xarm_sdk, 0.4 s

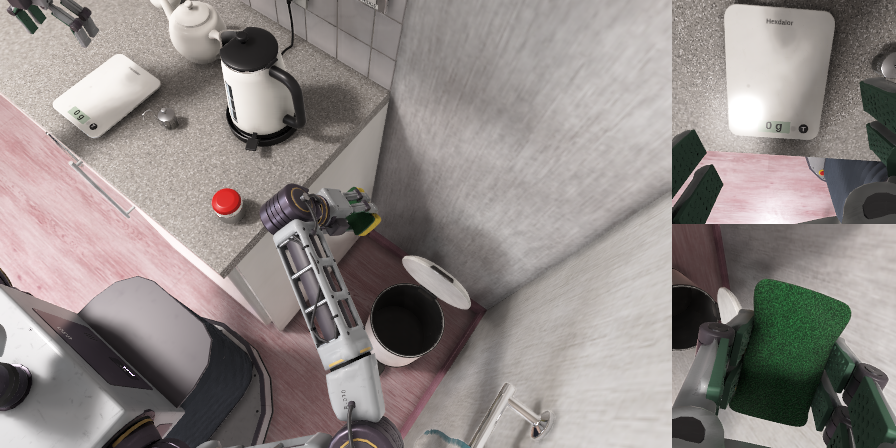R 649 -218 927, 62 -24 -75, 69 -28 66, 53. L 531 454 1122, 0 0 -100, 34 -94 0, 112. Camera 304 -419 1765, 32 24 -92, 61 -79 1
right.set_servo_cartesian([649.4, -217.6, 926.5, 138.5, -0.5, 68.2])
right.set_gripper_position(401)
left.set_servo_cartesian([531.2, 454.5, 1122.0, 180.0, 0.0, 20.0])
left.set_gripper_position(850)

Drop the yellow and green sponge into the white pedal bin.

right.set_servo_cartesian([666.1, -246.0, 868.4, 142.2, 2.0, 59.4])
right.set_gripper_position(389)
left.set_servo_cartesian([531.4, 454.4, 1122.3, 180.0, 0.0, 20.0])
